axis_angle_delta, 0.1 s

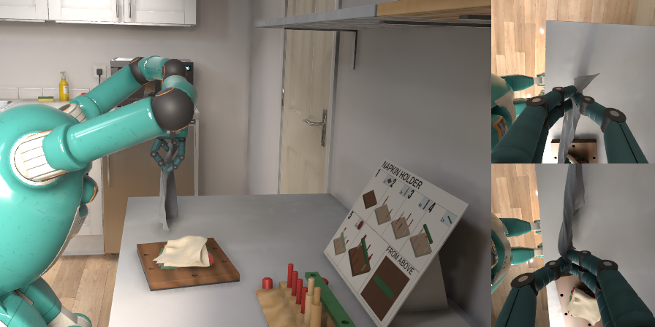R 383 -2 200, -5 16 -99, 100 0 -5, 0, tips 0 -15 144, 12 -2 145, -12 -2 146. L 389 168 231, -7 16 -98, 100 1 -7, 0, tips 0 7 146, 12 -3 147, -12 -3 148. Base. Camera 305 -1546 559, 19 96 -22, 98 -18 3

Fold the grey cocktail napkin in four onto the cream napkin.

right position: 1.6 -0.1 -1.5; rotation: -0.60 0.80 0.00 1.1; thumb: 0.0 1.2 -0.5; index: 0.0 -0.7 -0.4; middle: 0.0 -0.8 -0.5
left position: 1.7 0.0 -1.5; rotation: -0.60 0.80 0.00 1.1; thumb: 0.0 -0.9 -0.4; index: 0.0 0.7 -0.3; middle: 0.0 0.9 -0.4
base: 0.0 0.0 0.0
